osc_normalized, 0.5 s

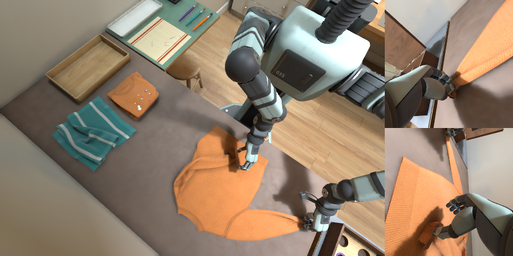R 412 49 833, 25 -26 -93, 70 71 -1, 55, tips 12 6 105, 18 73 105, 3 73 105, -11 73 102. L 449 402 793, 0 0 -100, -78 -63 0, 0, tips 15 -42 101, 18 -52 106, 4 -45 103, -10 -44 102. Base. Camera 711 -55 1616, -33 -18 -93, -61 79 7

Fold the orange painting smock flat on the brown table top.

[0.081, -0.245, 0.453, 0.244, 0.213, -0.204, -0.16, 0.002, 0.040, 0.000, 0.000, -0.023, 0.000, 0.000, -0.023, 0.000, 0.000, -0.011, 0.000, 0.001, 0.000, 0.000, 0.000, 0.000, 0.000, 1.00, 0.000, 0.000, 0.000, 0.000, 0.000, 0.000, 0.000, 0.000, 0.000, 0.000, 0.000, 0.000, 0.000, 0.000, 0.000]
